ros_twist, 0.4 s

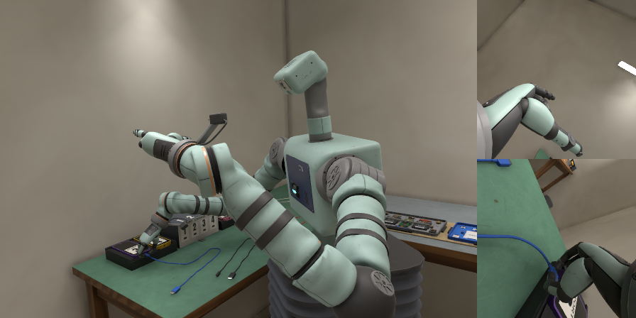R 555 -285 38, 21 -26 -94, 74 67 -2, 3, tips 18 28 91, 15 48 93, 5 38 53. L 452 216 496, -7 -100 5, -98 6 -21, 61, tips 13 11 103, 13 -89 104, 5 -37 63. Base. Camera 431 951 566, -17 -97 -17, -98 18 -5

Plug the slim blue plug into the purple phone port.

right_twist: {linear: {x: -0.001, y: 0.006, z: -0.009}, angular: {x: 0.00, y: 0.00, z: 0.00}}
right_gripper: {position: 0.002}
right_thumb: {thumb_x: -0.002, thumb_y: -0.067, thumb_z: 0.053}
right_index: {index_x: -0.014, index_y: 0.066, index_z: 0.057}
right_middle: {middle_x: 0.000, middle_y: 0.000, middle_z: 0.000}
left_twist: {linear: {x: 0.000, y: 0.000, z: 0.000}, angular: {x: 0.00, y: 0.00, z: 0.00}}
left_gripper: {position: 0.061}
left_thumb: {thumb_x: 0.000, thumb_y: 0.000, thumb_z: 0.000}
left_index: {index_x: 0.000, index_y: 0.000, index_z: 0.000}
left_middle: {middle_x: 0.000, middle_y: 0.000, middle_z: 0.000}
cmd_vel: {linear: {x: 0.000, y: 0.000}, angular: {z: 0.000}}
